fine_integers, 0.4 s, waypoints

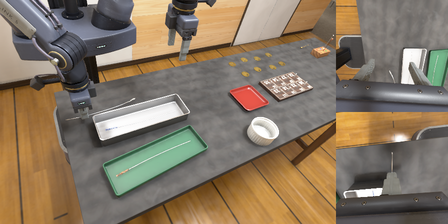R 482 -77 36, -1 0 -100, -100 2 1, 0. L 451 242 191, 0 0 -100, 100 -8 0, 80. Camera 952 -94 551, -55 38 -74, 45 88 12
48184,-7721,3574,21993,-22396,-75,0,45050,24176,19105,23052,21319,-38,7977

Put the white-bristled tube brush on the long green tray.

47337,-7780,12971,21984,-22383,-94,42,45065,24176,19100,23054,21317,-34,7977
